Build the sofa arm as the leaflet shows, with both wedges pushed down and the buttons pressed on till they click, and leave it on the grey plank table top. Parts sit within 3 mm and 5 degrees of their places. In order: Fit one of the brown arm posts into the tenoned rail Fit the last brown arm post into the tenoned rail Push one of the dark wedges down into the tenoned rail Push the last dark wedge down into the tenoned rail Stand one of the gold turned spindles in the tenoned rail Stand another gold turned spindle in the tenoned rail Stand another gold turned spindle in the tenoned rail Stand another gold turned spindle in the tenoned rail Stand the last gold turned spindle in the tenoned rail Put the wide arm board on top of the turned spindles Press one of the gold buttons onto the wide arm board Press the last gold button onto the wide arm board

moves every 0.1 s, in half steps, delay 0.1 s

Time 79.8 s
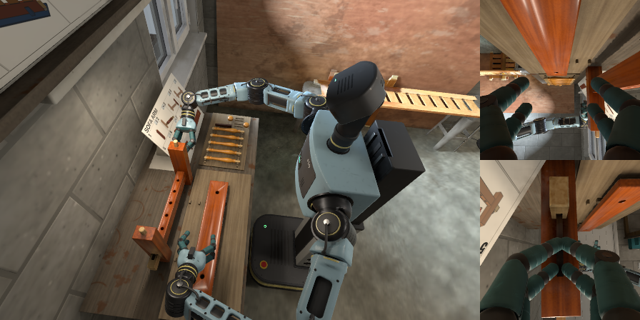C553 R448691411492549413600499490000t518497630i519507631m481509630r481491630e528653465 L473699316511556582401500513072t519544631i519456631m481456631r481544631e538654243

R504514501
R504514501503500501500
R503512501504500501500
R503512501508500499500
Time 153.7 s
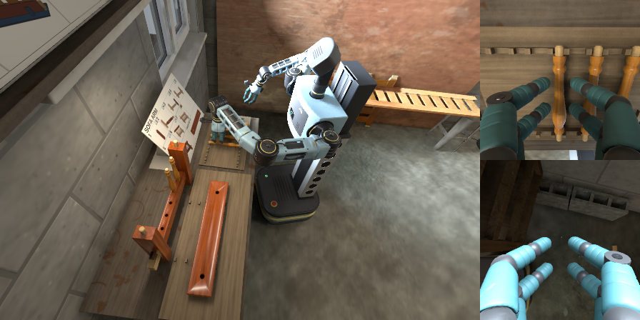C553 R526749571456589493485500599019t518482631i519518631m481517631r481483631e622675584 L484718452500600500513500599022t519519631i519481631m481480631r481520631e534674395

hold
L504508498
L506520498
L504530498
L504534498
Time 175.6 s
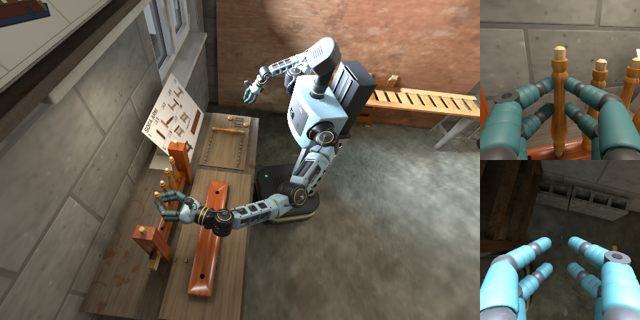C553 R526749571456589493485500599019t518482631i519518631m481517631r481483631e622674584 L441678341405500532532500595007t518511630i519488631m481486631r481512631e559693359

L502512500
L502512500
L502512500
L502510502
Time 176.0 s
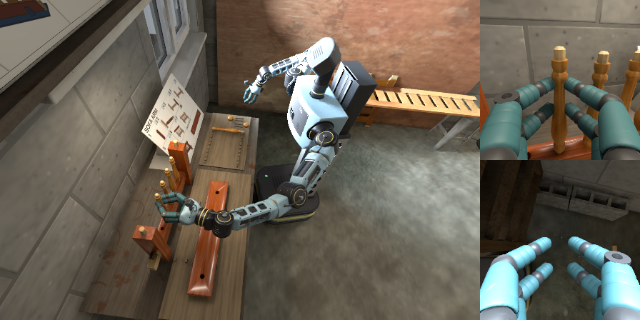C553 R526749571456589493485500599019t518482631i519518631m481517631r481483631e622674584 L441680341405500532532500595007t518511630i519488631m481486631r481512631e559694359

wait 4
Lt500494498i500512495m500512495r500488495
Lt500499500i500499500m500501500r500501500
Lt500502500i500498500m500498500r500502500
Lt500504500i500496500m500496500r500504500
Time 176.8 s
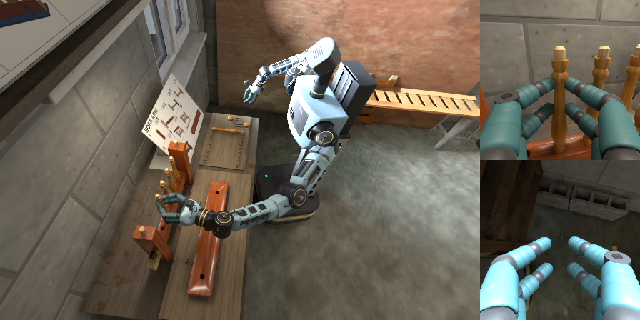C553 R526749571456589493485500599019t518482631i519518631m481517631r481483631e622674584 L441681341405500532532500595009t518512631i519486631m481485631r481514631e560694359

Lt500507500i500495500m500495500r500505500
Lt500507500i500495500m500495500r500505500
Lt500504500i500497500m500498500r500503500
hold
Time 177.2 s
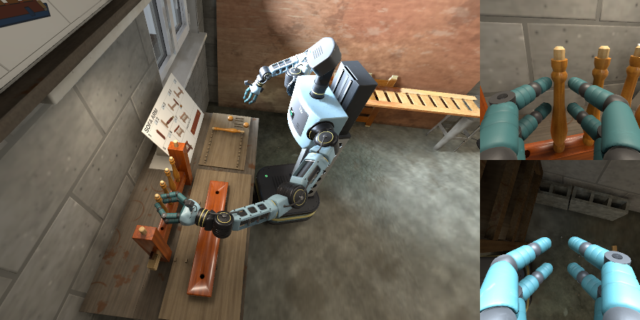C553 R526749571456589493485500599019t518482631i519518631m481517631r481483631e622674584 L441681341405500532532500595021t518519631i519481631m481480631r481519631e560694359

L508490499m500501500
L518478495
L530456496500500498500
L538432499500500494500
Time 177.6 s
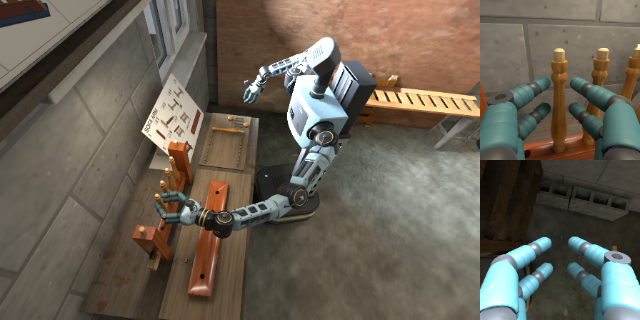C553 R526749571456590493485500599019t518482631i519518631m481517631r481483631e622674584 L442679340405500532532500595022t518519631i519481631m481480631r481519631e561694357

L544414519497500486500
L546408553494500472500
L549422587491500463500
L549444615491500457500
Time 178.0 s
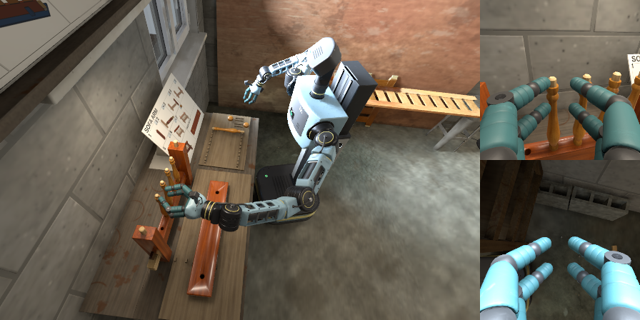C553 R526749571456589493485500599019t518482631i519518631m481517631r481483631e622674584 L449666345406510532532499595022t518519631i519481631m481481631r481519631e568687351

L550470627491498455500
L546488633491498455500
L544500635491498457500
L542506637491498459500
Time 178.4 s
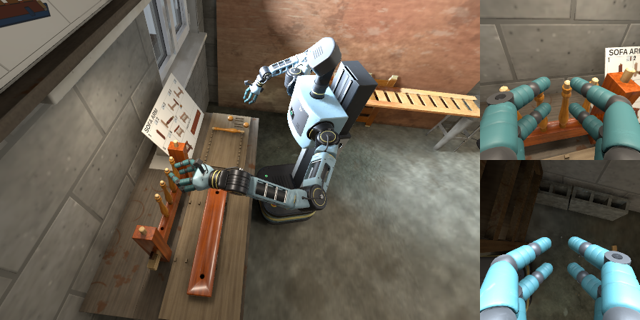C553 R526749571456590493485500599019t518482631i519518631m481517631r481483631e622674584 L456662365411534530530496595022t518519631i519481631m481481631r481519631e572680349

L543512639491498461500
L541516639493498462500
L541520639493498462500
L538522638491498461500
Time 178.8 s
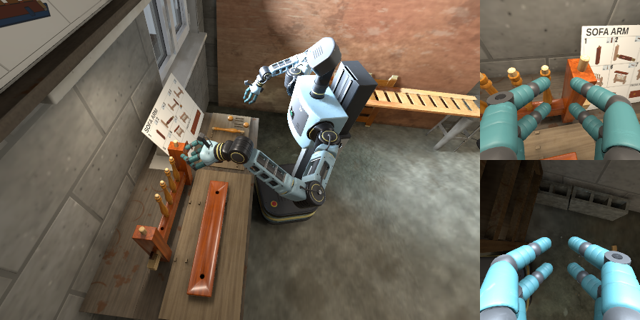C553 R526749571456590493485500599019t518482631i519518631m481517631r481483631e622674584 L462664384419551527528494596022t518519631i519481631m481481631r481519631e568677351

L538524638491498461500
L538524638491498459500
L538526638489498459500
L538528638489498459500
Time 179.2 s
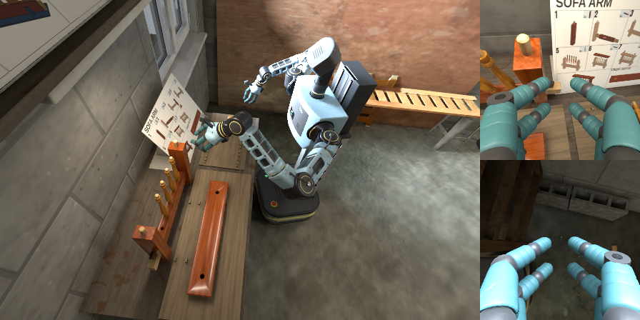C553 R526749571456590493485500599019t518482631i519518631m481517631r481483631e622674584 L468668406431569523525493596022t518519631i519481631m481481631r481519631e558673357

L538532636489496461500
L538534636491496463500
L538538634491496465500
L536542632491496465500
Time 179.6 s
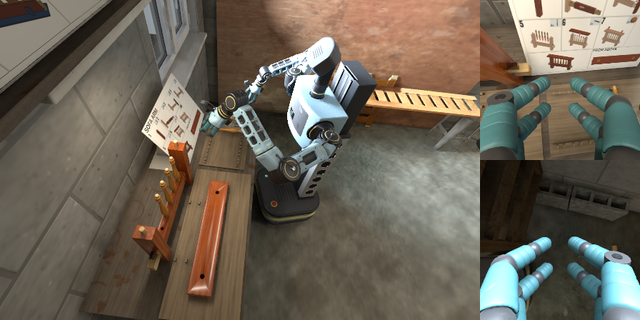C553 R526749571456590493485500599019t518482631i519518631m481517631r481483631e622674584 L474675431450585517521493597022t518519631i519481631m481481631r481519631e544666374

L536548630489496465500
L536554628489496465500
L535564624489496465500
L533572620489496467500
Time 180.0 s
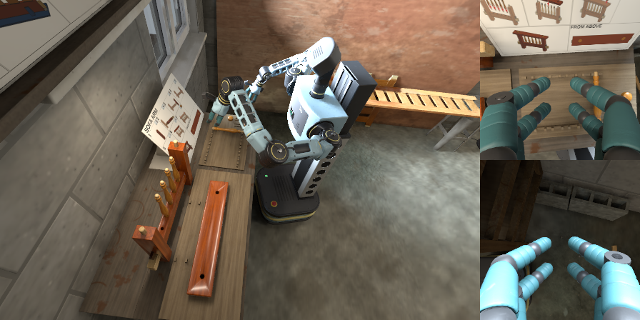C553 R526749571456590493485500599019t518482631i519518631m481517631r481483631e622674584 L479682449466593511518495598022t518519631i519481631m481481631r481519631e538664387

L530582610489496467500
L528592600491496467500
L524598582492496471500
L519600565492496475500
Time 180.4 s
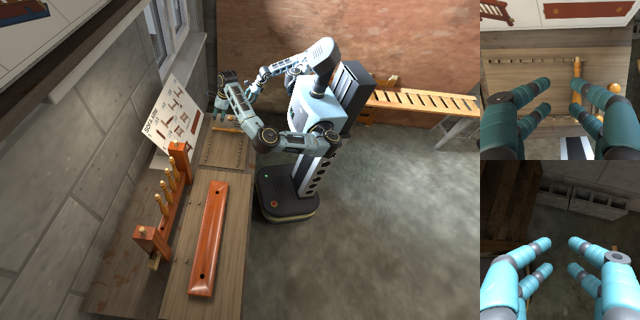C553 R526749571456590493485500599019t518482631i519518631m481517631r481483631e622674584 L484697470487599504515498599022t518519631i519481631m481481631r481519631e533667409

L515592545495498480500
L510584529497498486500
L507570518497500492500
L505554510498500496500
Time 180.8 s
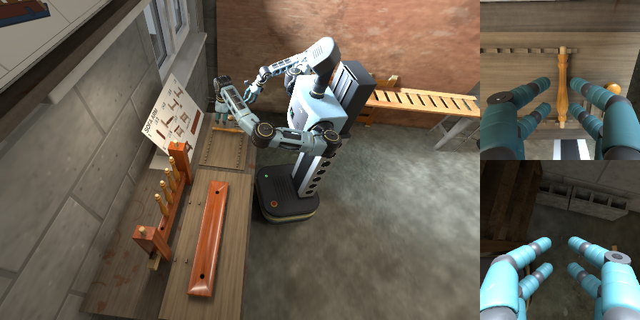C553 R526749571456590493485500599019t518482631i519518631m481517631r481483631e622674584 L487710477498600501513500599022t518519631i519481631m481481631r481519631e532672416

L504536506500500498500
L502520502
L502508500
L502502498
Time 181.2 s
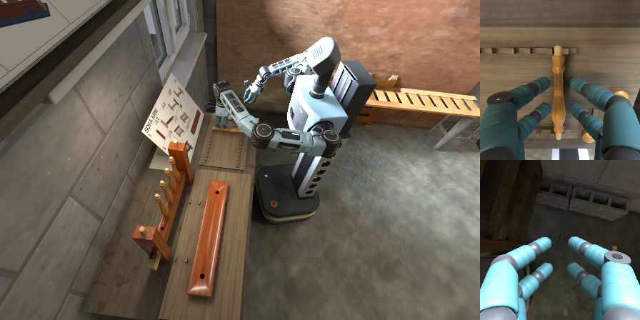C553 R526749571456589493485500599019t518482631i519518631m481517631r481483631e622674584 L487718479500600500513500599022t518519631i519481631m481481631r481519631e532675418

L502500498500500500500
hold
hold
L504508496
L506520496
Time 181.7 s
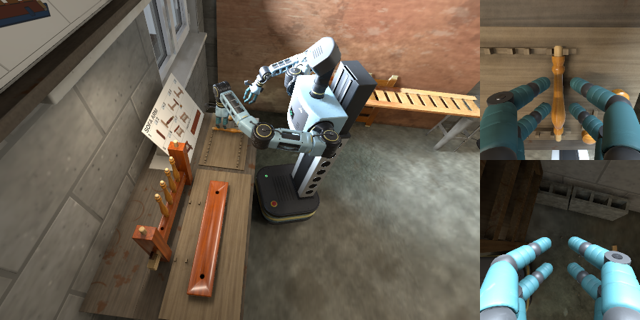C553 R526749571456589493485500599019t518482631i519518631m481517631r481483631e622674584 L487718479500600500513500599022t518519631i519481631m481481631r481519631e532675418

L506530494
L504534496
L502532496
L502528498
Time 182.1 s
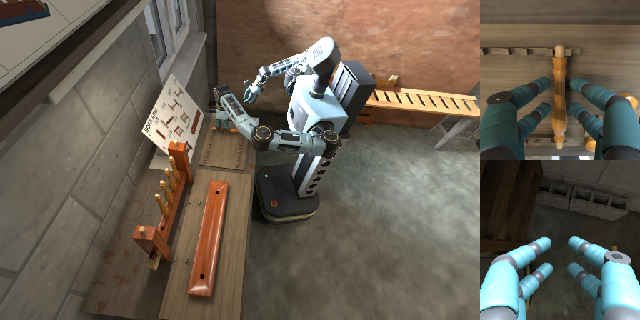C553 R526749571456589493485500599019t518482631i519518631m481517631r481483631e622674584 L487724478500600500513500599022t518519631i519481631m481481631r481519631e532678416

hold
hold
hold
hold
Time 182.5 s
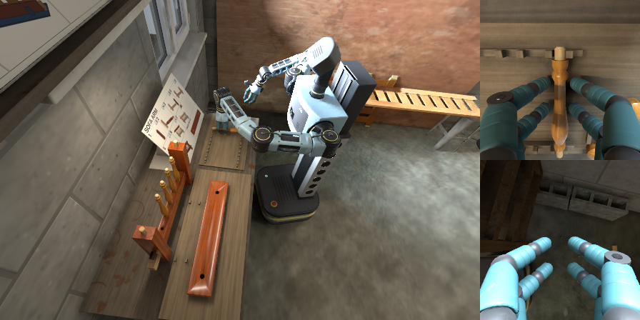C553 R526749571456589493485500599019t518482631i519518631m481517631r481483631e622674584 L487726478500600500513500599022t518519631i519481631m481481631r481519631e532679416

hold
hold
L502500498
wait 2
Lt500496500i500505500m500505500r500495500
hold
Lt500496500i500505500m500505500r500495500
L504498498t500496500i500505500m500505500r500495500
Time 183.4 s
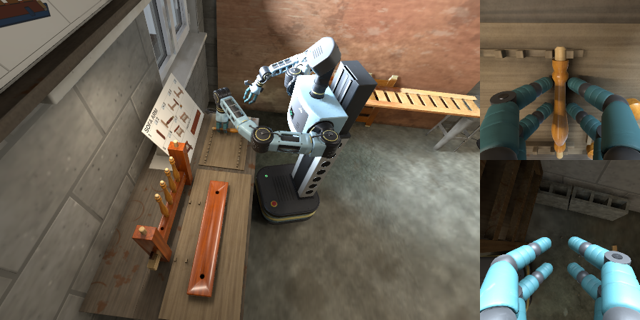C553 R526749571456589493485500599019t518482631i519518631m481517631r481483631e622674584 L487726478500600500513500599014t518516631i519485631m481485631r481516631e532679416

Lt500496500i500505500m500505500r500499500
Lt500496500m500500499
L502500498t500496498i500508497m500509496r500490496
Lt500490495i500516492m500518492r500480491
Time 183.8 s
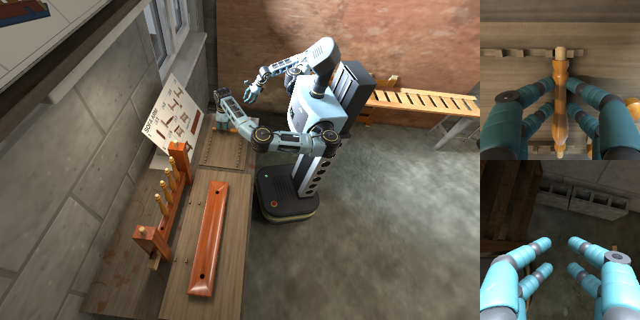C553 R526749571456589493485500599019t518482631i519518631m481517631r481483631e622674584 L487726478500600500513500599010t518513631i519487632m481485631r481515632e532679416

Lt500486493i500523487m500525488r500474487
hold
L502488498
L502470500i500521489
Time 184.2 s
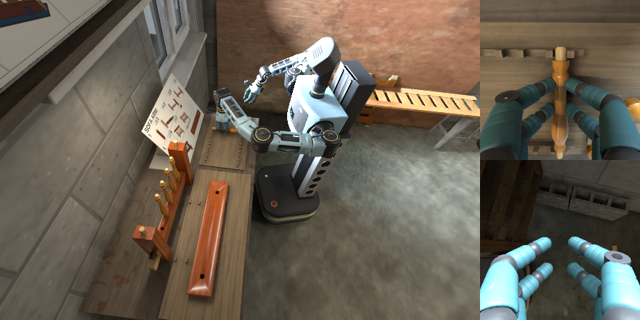C553 R526749571456589493485500599019t518482631i519518631m481517631r481483631e622674584 L487726478500600500513500599007t518512630i519489630m481487631r481513631e532679416

L502448494500500504500
L499426482501498512500
L491412459499498520500
L483406431500498530500
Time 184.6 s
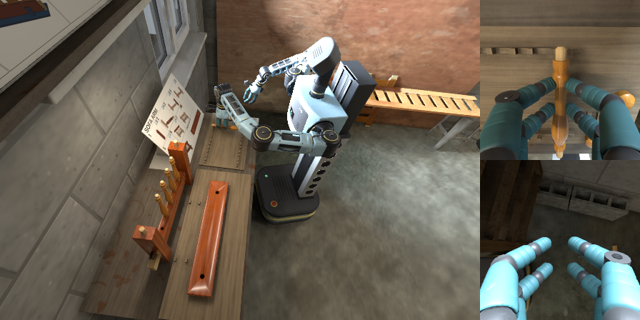C553 R526749571456589493485500599019t518482631i519518631m481517631r481483631e622674584 L487716476495600500512501599007t518512630i519489630m481487631r481513631e532674413

L477406409501496534500
L472408396501496536500
L470408390499496534500
L470410388499496534500
